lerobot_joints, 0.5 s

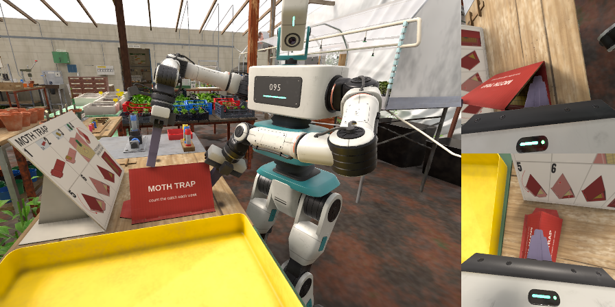R joints 109 32 -107 95 -89 70 88, 554 -120 146, 31 7 -95, -39 -90 -19, 0. L joints 73 25 -95 117 -131 58 -19, 400 -76 22, 29 -50 -82, -79 36 -50, 0. Torso joints 369. Base. Camera 807 537 403, -62 -72 -32, -76 65 1
{"right_j1.pos": 108.6, "right_j2.pos": 31.5, "right_j3.pos": -106.7, "right_j4.pos": 95.2, "right_j5.pos": -89.2, "right_j6.pos": 70.2, "right_j7.pos": 88.5, "right_grip.pos": 0, "left_j1.pos": 72.9, "left_j2.pos": 24.8, "left_j3.pos": -94.8, "left_j4.pos": 117.0, "left_j5.pos": -131.1, "left_j6.pos": 57.9, "left_j7.pos": -19.2, "left_grip.pos": 0, "t1.pos": 369.4, "forward.pos": 0.0, "left.pos": 0.0, "turn_left.pos": 0.0}

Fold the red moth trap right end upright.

{"right_j1.pos": 107.7, "right_j2.pos": 31.1, "right_j3.pos": -107.2, "right_j4.pos": 94.9, "right_j5.pos": -88.7, "right_j6.pos": 70.2, "right_j7.pos": 88.2, "right_grip.pos": 0, "left_j1.pos": 74.3, "left_j2.pos": 26.3, "left_j3.pos": -93.6, "left_j4.pos": 120.6, "left_j5.pos": -127.1, "left_j6.pos": 60.5, "left_j7.pos": -18.5, "left_grip.pos": 0, "t1.pos": 368.7, "forward.pos": -0.1, "left.pos": 0.0, "turn_left.pos": 0.0}
